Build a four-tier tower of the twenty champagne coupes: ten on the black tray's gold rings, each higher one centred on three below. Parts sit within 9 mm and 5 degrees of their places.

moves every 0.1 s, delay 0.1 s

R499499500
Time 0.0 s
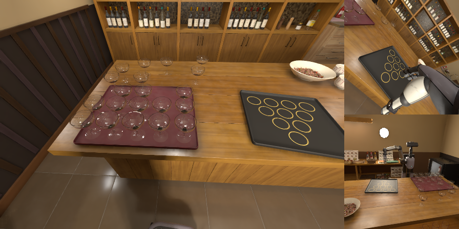C546 R632558291500600500513500599081t513490603i518589604m503590605r489590602e563509240

Rt500499500i500502500
Rt500493497i500508496m500505498r500502499
Rt499486492i500515491m500512493r500508496
Rt500483489i500518488m500518488r500516490
Rt499485489i500516488m500513490r500517489
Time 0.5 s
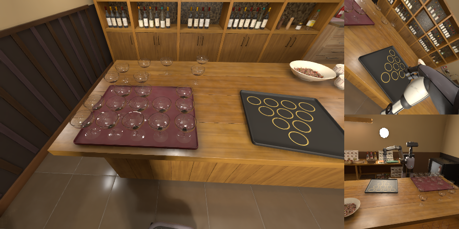C546 R632558291500600500513500599081t512478597i518599599m503600600r489597599e563509240

Rt501491492i500508493m500511491r500511492
Ri500505493r500508493
Ri500503496r500504496
hold
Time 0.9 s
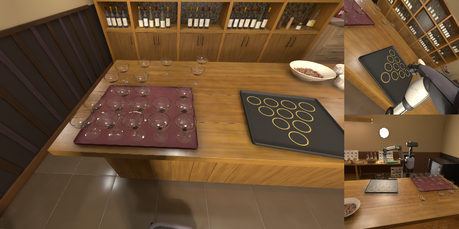C546 R632558291500600500513500599081t513469590i518609590m503610591r489610589e563509240

R498497500t500499499
R498490500e500491500
R499480500e500482500
R499471500e501474500
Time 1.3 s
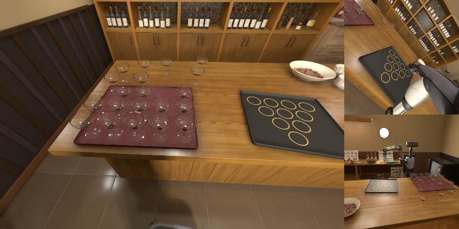C546 R632558291500600500513500599081t513469589i518610590m503611591r489611588e563509240

R499466500e501471500
R499467500e501471500
R499468500e500471500
R499474500e501471500
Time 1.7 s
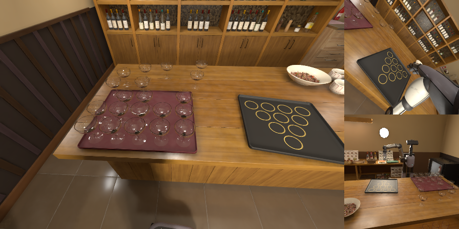C546 R632557291500600500513500599081t513468589i518610590m503611591r489611588e563510240

R499483500e501477500
hold
hold
hold
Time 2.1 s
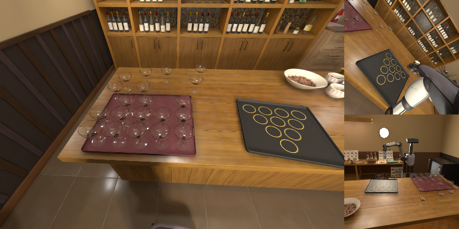C546 R632558291500600500513500599081t513468589i518610590m503611591r489611588e563509240

hold
B501501500
B507506502
B517513504
B529522506
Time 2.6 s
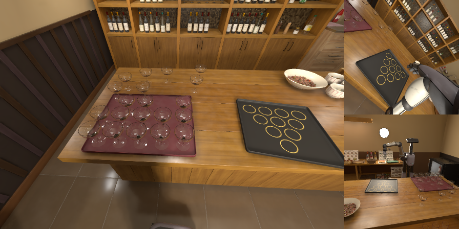C546 R632559291500600500513500599081t513468589i518610590m503611591r489611588e561509243

B538529508
B545535510
B549539511
B552541511
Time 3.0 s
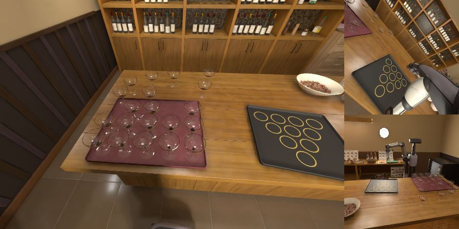C546 R631558291500600500513500599081t513468589i518610590m503611591r489611588e561509244

B553542512
B551540512
B547537511
B541532509
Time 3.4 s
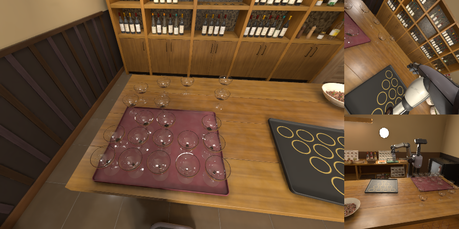C546 R632558291500600500513500599081t513468589i518610590m503611591r489611588e563509240

R500499497 B533526507
B524518505
B513510503
hold
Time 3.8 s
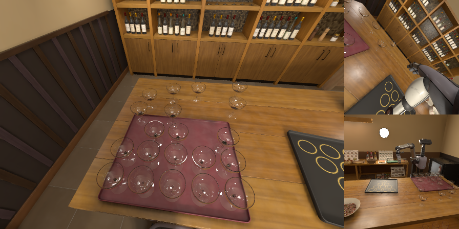C546 R632558291500600500513500599081t513468589i518610590m503611591r489611588e564509240

hold
hold
hold
hold
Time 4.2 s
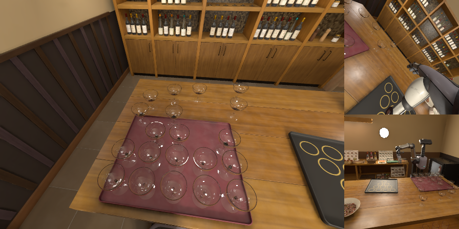C546 R632558291500600500513500599081t513468589i518610590m503611591r489611588e563509241

R493499508500499500500t500503503i500496504m500496504r500496504e496500507
R488499513500497500500t500510508i500488509m500488509r500488509e492501516
R478500526500492500500t500512509i500488509m500488509r500488509e485503528
R467501538500487500500i500494504m500494504r500494504e480506538
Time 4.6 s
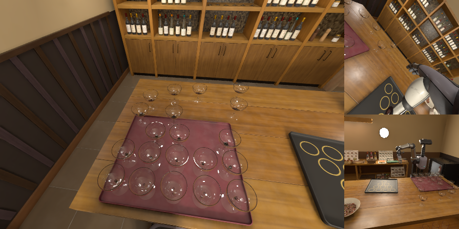C546 R631558293500600500512500599081t513471592i518606593m503607594r489607591e562509242

R457505547500483500500i500498502m500498502r500496503e475508543
R450509550500480500500i500496502m500498500e475508537
R446513549500479500500t500493496i500498502m500497502e477507527
R443515546500478500500t500499499i500498501e479505519
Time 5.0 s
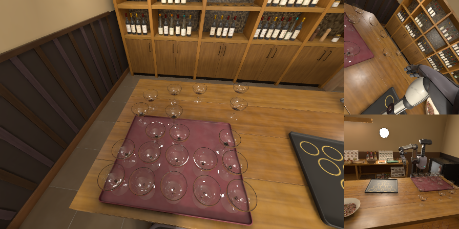C546 R620560305500600500496500600081t513481599i518599599m503600599r489599597e555511254

R440516543500478500500t500501501m500499501e479504514
R437517540500478500500t500503502e479504512
R435517537501478500500t500502501e478504511
R433517534501478500500t500507503i500495502m500497501e478504510
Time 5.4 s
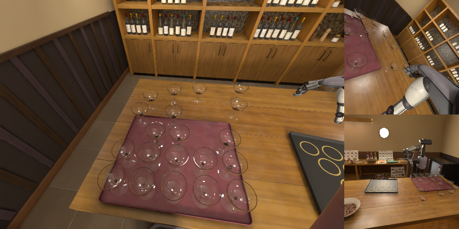C546 R602565319500600499473501596081t513480598i518597600m503597601r489598598e548512260

R432516530501478500500t500519506i500488504m500493502e477504509
R431517526500478501500t499500500i500501500m500501500e480502505
R429517522500478501500t500495498
R428517519500478500500
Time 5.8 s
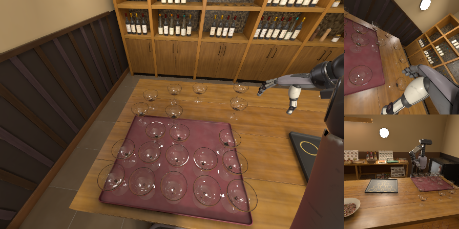C546 R581570330501600500451500587081t513491603i518590602m503593602r489598598e541513262

R427516515500478500500
R426516512500478500500
R426516508500478500500e486500497
R426517504500478501500e493498494
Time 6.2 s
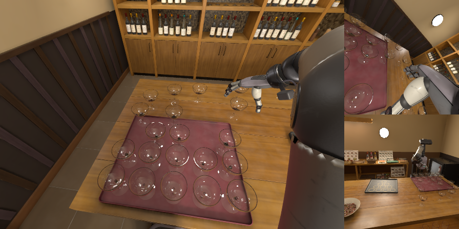C546 R559576335501600500431501573081t513482599i518597600m503598601r489598598e534514263

R426516500500478501500e499496492
R426516496500478501500e503496493
R426516492500478500500e504496494
R426516488500478500500e503497496
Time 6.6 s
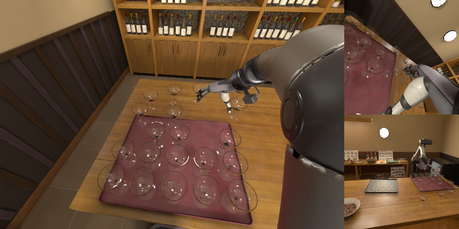C546 R536581336500600500416500554081t513481599i518597600m503598601r489598598e532513261

R427516484501478500500e504498498
R428516481501478500500e504500501
R430516477500478501500e502501502
R431517473500478501500e501503505
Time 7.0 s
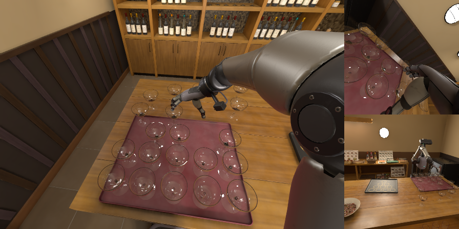C546 R513587332501600500406501533081t513481599i518597600m503598601r489598598e533513260

R433517469500478501500e499504506
R434517466500478500500e500505508
R436516463500478500500e496505508
R438516460500478500500e496506510
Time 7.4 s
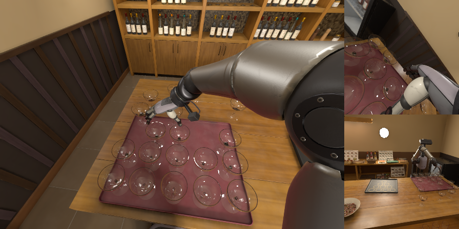C546 R489593322501600500400501506081t513481599i518597600m503598601r489598598e533514262

R440516456500478501500e492507509
R442516453500478501500e492508511
R445517450500478501500e492510512
R448518448500479501500e489511513
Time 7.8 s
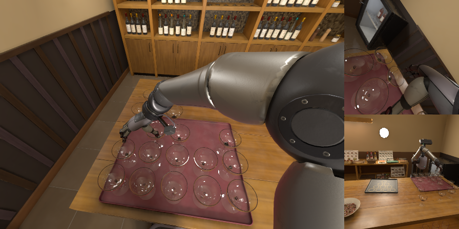C546 R473597310501600500401501485081t513481599i518597600m503598601r489598598e531516264

R453521448500479501500e485512513
R459523449500480500500e485514514
R467522456500483500500
R476518466500487500500
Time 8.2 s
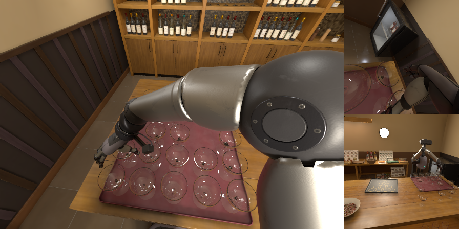C546 R456605293501600501408501461081t513481599i518597600m503598601r489598598e526520269

R486511479
hold
hold
hold
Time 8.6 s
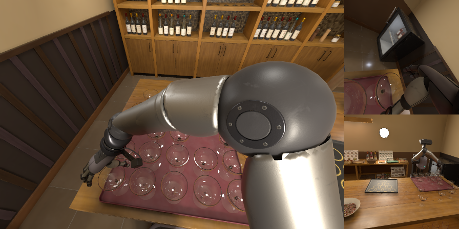C546 R451608286501600501412501453081t513481599i518597600m503598601r489598598e524522270

hold
R500502500
R500506500
R501513500
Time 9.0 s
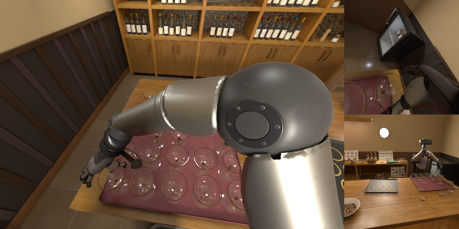C546 R451609286500600500412501453081t513481599i518597600m503598601r489598598e523522271

R501519500e503513516
R500520499500499500500e504515518
R500517500
R500511500
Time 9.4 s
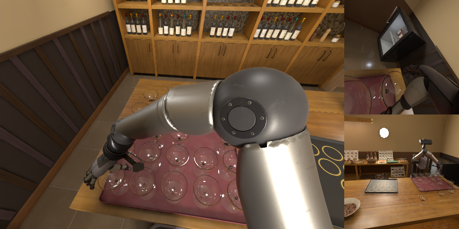C546 R452614286500600500412501452081t513481599i518597600m503598601r489598598e524525274

hold
hold
hold
R500500499
hold
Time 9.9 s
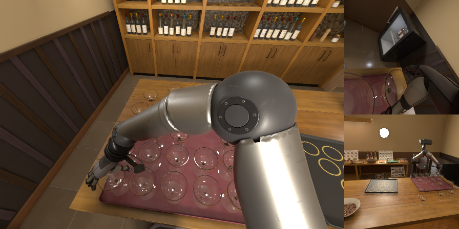C546 R452616286500600500412500452081t513481599i518597600m503598601r489598598e524527276

Rt501501501i501496502m500495501r500495502
Rt500507503i501495502r499495502
Rt499506503i501495502m500495501r499495502
Rt497508503i500495502m500495501r499495502
Rt496510503i500495502m500495501r500495502
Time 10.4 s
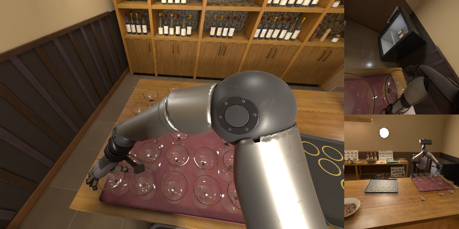C546 R452616286500600500412500452081t512487602i519592602m503592602r488593600e524527276

Rt495511503i500495502m500495501r500495501
Rt494511503i500495502m500495501r500495501
Rt495511502i500495501r500495501
Rt497512502m500495500r500495501
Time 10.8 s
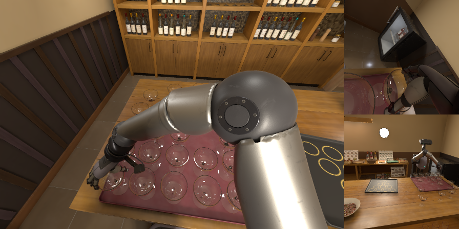C546 R452616286500600500412501452081t506490602i519588604m503590603r488587602e524527276

Rt500514503r501495501
Rt502514504i499497501r501495501
Rt502511503
hold
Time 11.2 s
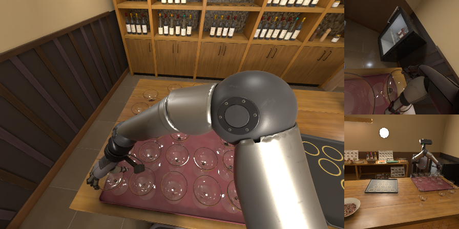C546 R452616286500600500412501452081t507490603i518588604m503590602r489585602e524527276

hold
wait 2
R500493500
R500483500500501500500
R500466501500504500500
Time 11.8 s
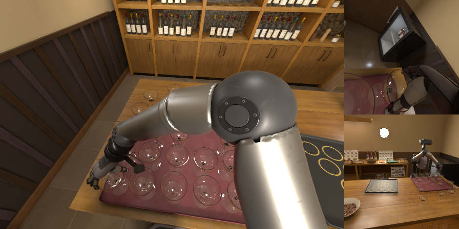C546 R452616286500600500412500452081t508491603i518588604m503589602r489585602e524527276

R501451502500507500500
R501438503500511500500
R502432505500513500500
R504438508500513500500
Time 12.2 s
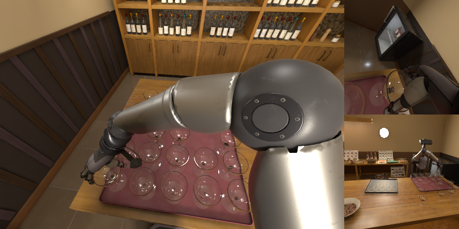C546 R452601286500600500409500459081t508491603i518588604m503589602r489585602e529518267

R506450514500512500500
R512467525500512500500e508490487
R518480538500512500500e508497497
R526490550500514500500e510502506
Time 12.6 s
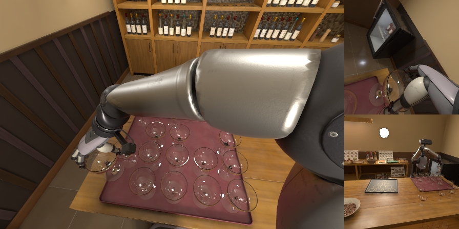C546 R453587290500600500404500470081t508491603i518588604m503589602r489585602e531514262

R533496557500515500500e513505511
R540498560500517500500e515506513
R544499560500517500500e517507513
R547500558500517500500e518507513
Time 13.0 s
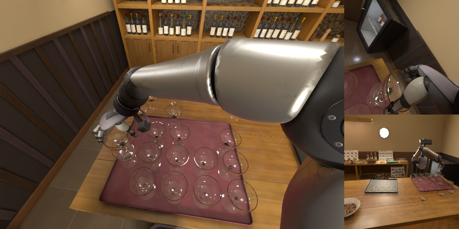C546 R464584309500600500401500488081t508491603i518588604m503589602r489585602e536516265

R550500556500517500500e518508512
R553500553500517500500
R556499550501518500500
R559499547501518499500
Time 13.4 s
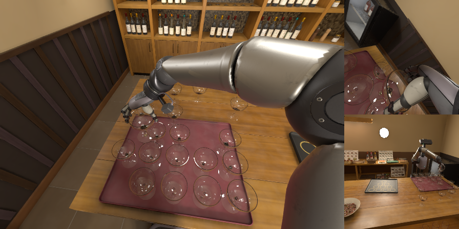C546 R480584327500600499400500507081t508491603i518588604m503589602r489585602e542518269

R561499544501517499500
R562500540500517499500
R564499537500517500500
R566499534500518500500
